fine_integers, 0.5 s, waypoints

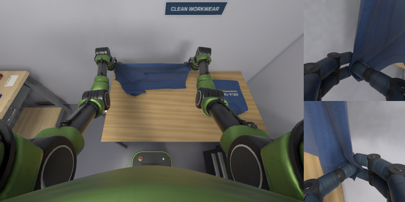R 827 -316 281, 75 1 -67, 67 0 75, 0, tips 0 -5 141, 12 7 144, -12 8 145. L 825 301 282, 75 1 -66, -66 0 -75, 0, tips 0 4 140, 12 -9 146, -12 -9 145. Base. Head 0 62. Camera 102 0 1003, 46 0 -89, 0 -100 0
82719,-31594,28115,17180,17304,7754,0,0,-542,14149,1152,688,14433,-1152,799,14462,82452,30122,28212,-17202,17189,-7658,0,0,442,14016,1151,-879,14571,-1151,-890,14505,0,0,0,2,10833

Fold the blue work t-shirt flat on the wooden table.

81523,-31609,30029,17012,17098,7944,0,0,1701,12683,1151,-1305,13398,-1151,-1310,13340,81238,30193,30066,-17089,17062,-7818,0,0,-1672,12639,1152,1233,13399,-1151,1301,13309,-1,-2,2,-12,10827
